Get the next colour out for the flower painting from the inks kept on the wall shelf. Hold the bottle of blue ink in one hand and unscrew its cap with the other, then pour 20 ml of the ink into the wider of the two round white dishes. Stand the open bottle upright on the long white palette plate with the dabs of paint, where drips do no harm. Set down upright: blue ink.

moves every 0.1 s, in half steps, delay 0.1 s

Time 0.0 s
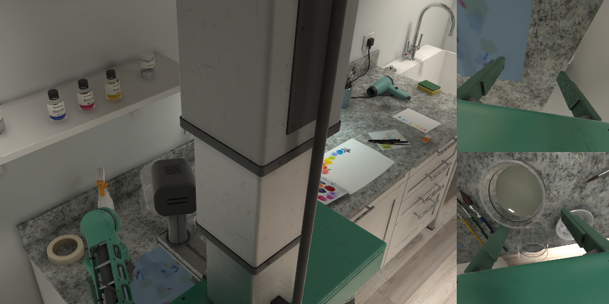C535 R533786553500600500573500568104e548754465 L421786475500600500427500431104e452748390

hold
R500498500 L500498500
R500492500e500492500 L500492500e500492500
R500482500e500482500 L500482500e500482500
R500470500e500470500 L500470500e500470500
R500462500e500462500 L500462500e500462500
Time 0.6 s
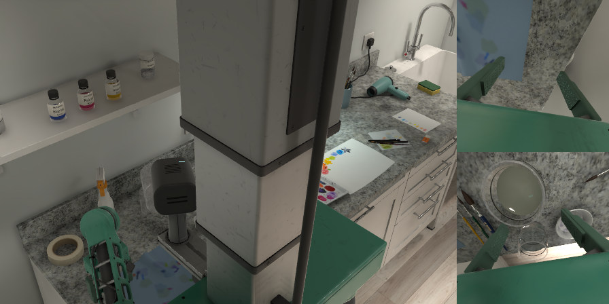C535 R533783553500600500573500568104e547750465 L421783475500600500427500431104e452745390

R500454500e500454500 L500454500e500454500
R500446500e500448500 L500446500e500448500
R500438500e500442503 L500438500e498444501
R500442500e500444500 L500440500e498444501
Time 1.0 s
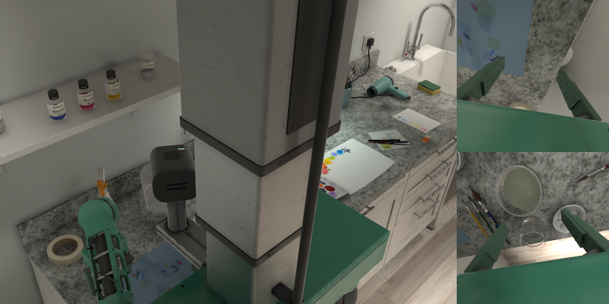C535 R533774553500600500573500569104e547741465 L421774475500600500427500432104e452735390

R500444500e500446500 L500444500e498446501
R500450500e500448500 L500450500e500448500
R500450500e500450500 L500452500e500450500
R500452500e500450500 L500452500e500450500
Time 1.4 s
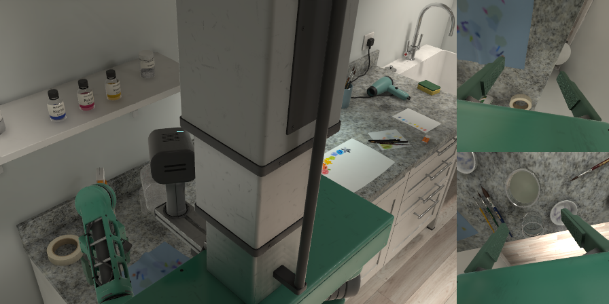C535 R533763553500600500573500568104e547731465 L421763475500600500427500431104e452725390

R500450500e500450500 L500450500e500450500
R500450500e500450500 L500448500e500450500
R500450500e500452500 L500450500e500450500
R500456500e500454500 L500456500e500454500
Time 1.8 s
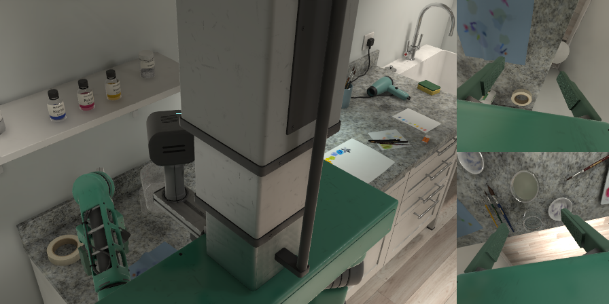C535 R533754553500600500573500568104e547721465 L421754475500600500427500431104e452715390

R500454500e500452500 L500454500e500454500
R500454500e500454500 L500454500e500454500
R500454500e500456500 L500454500e500454500
R500454500e500456500 L500454500e500454500
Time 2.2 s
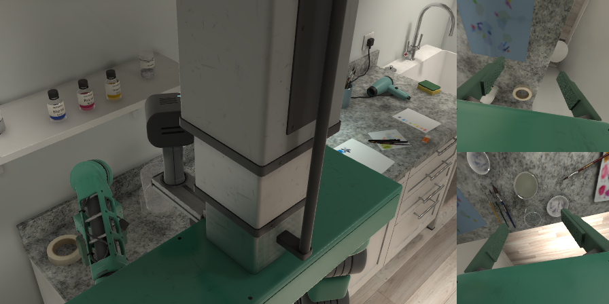C535 R533745553500600500573500568104e547712465 L421745475500600500427500431104e452706390

R500456500e500454500 L500456500e500456500
R500452500e500452500 L500454500e500454500
R500454500e500454500 L500454500e500454500
R500454500e500454500 L500454500e500454500
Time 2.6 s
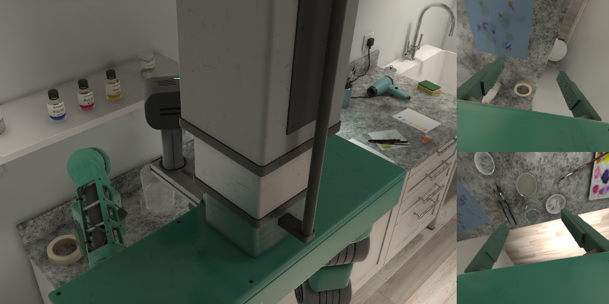C535 R533736553500600500573500568104e547704465 L421736475500600500427500431104e452698390

R500456500e500456500 L500454500e500454500
R500456500e500456500 L500458500e500456500
R500458500e500458500 L500458500e500458500
R500458500e500458500 L500458500e500458500
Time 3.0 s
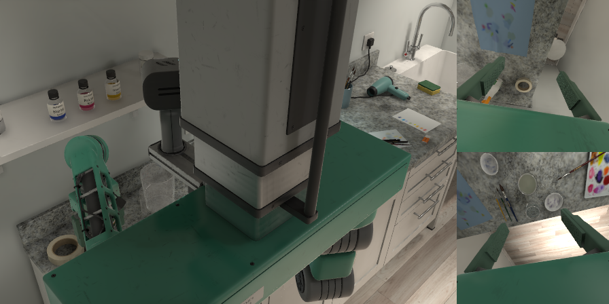C535 R533728553500600500573500568104e547695465 L421728475500600500427500432104e452689390

R500458500e500458500 L500456500e500458500
R500458500e500458500 L500458500e500458500
R500460500e500460500 L500462500e500460500
R500466500e500464500 L500468500e500464500
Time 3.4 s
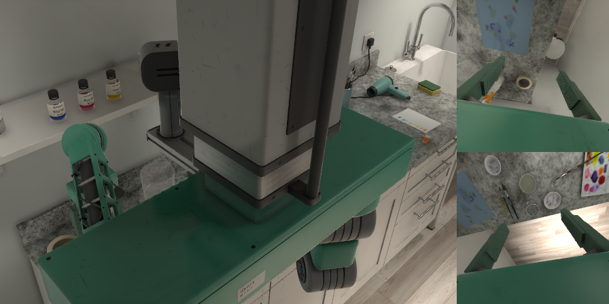C535 R533720553500600500573500568104e547687465 L421720475500600500427500431104e452681390

R500476500e500470497 L500476500e500470497
R500486500e500482497 L500486500e500480497
Le500492500
hold
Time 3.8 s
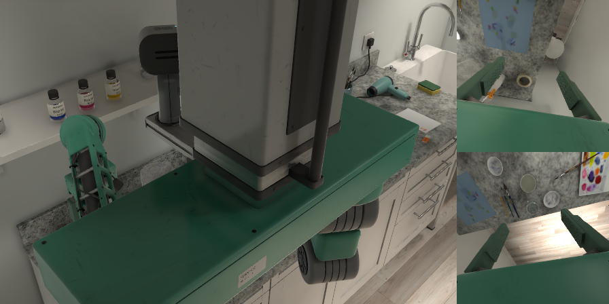C535 R533716553500600500573500568104e548683465 L421716475500600500427500431104e452677390

hold
Re500498500 Le500498500
L500498500
L500498500500500500462
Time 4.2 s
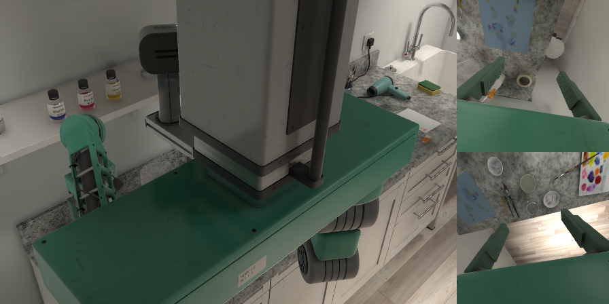C535 R533716553500600500573500568104e547683465 L421716475500600500427500431104e452677390

L500496500501504502500
L501494502503510503500
L501488504505520506500
L501484504506530508500
